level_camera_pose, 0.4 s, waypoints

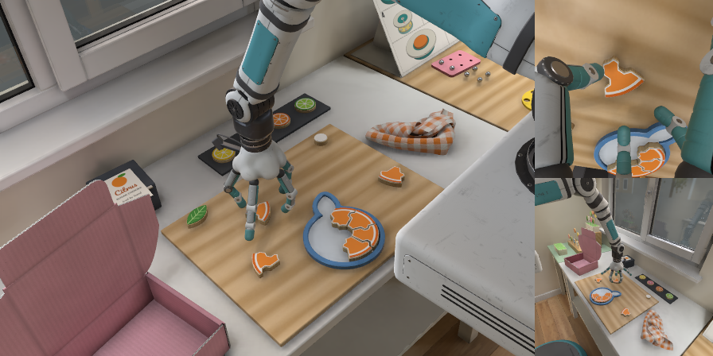R -89 864 904, 1 100 -1, 100 -1 6, 79, tips 0 -48 146, 113 -36 129, 28 38 147, -28 39 146, -110 -36 132. Base. Camera 926, -6 66 75, 100 10 0
R478716476501600499600499506079t500500500i500500500m500500500r500500500l500500500 B500500500

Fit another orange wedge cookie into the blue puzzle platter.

R474718477500600499600500491079i499500501r500499500l497499497
